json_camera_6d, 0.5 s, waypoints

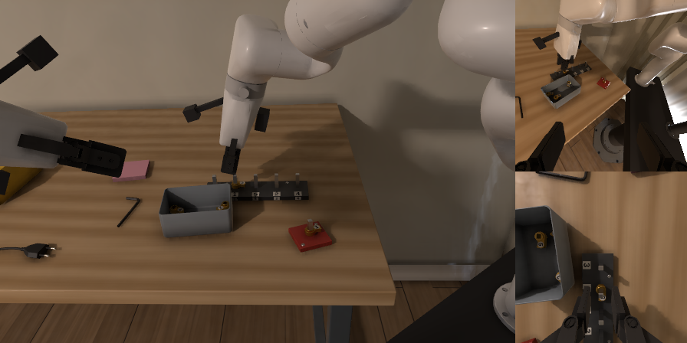R -54 -27 823, -20 83 52, 6 -52 85, 28. L -188 -16 459, 71 20 68, 68 9 -73, 89. Camera 1278, -5 -86 -51
{"right": {"position": [-0.054, -0.027, 0.823], "rotation": [-0.978, -0.202, -0.058, 0.057, -0.518, 0.854], "gripper": 0.028}, "left": {"position": [-0.188, -0.016, 0.459], "rotation": [0.211, -0.975, 0.069, 0.676, 0.095, -0.731], "gripper": 0.089}}

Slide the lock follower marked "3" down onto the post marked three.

{"right": {"position": [-0.052, 0.002, 0.840], "rotation": [-0.977, -0.205, -0.057, 0.057, -0.511, 0.857], "gripper": 0.028}, "left": {"position": [-0.188, -0.016, 0.459], "rotation": [0.211, -0.975, 0.069, 0.676, 0.095, -0.731], "gripper": 0.089}}
